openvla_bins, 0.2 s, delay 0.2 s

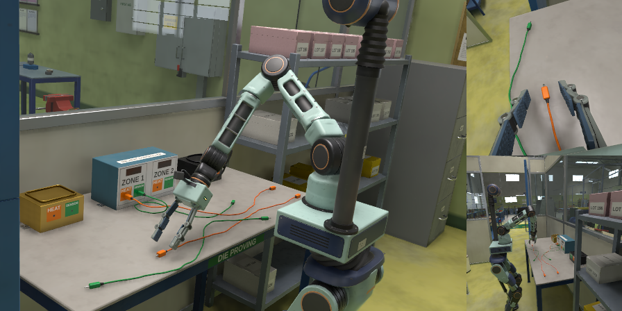R -193 239 1487, -48 81 -34, -80 -24 54, 60. Base. Camera 1515, 11 -96 -27

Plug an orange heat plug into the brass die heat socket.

127 133 129 128 128 128 66 128 128 128
